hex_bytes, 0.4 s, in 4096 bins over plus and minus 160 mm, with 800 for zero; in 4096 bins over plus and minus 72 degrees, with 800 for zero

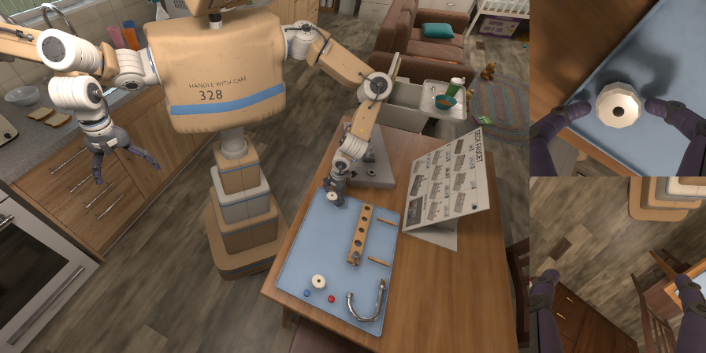R -375 499 451, 0 100 0, 94 0 33, 126, tips 0 -74 146, 0 74 147. L 266 894 644, 0 100 0, 35 0 -94, 56, tips 0 36 135, 0 -36 136. Base. Camera 1663, -2 76 65, 100 2 0

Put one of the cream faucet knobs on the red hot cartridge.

800800800800800800000800800800800800800800800800800800800C878007667C08008A67C7800800800
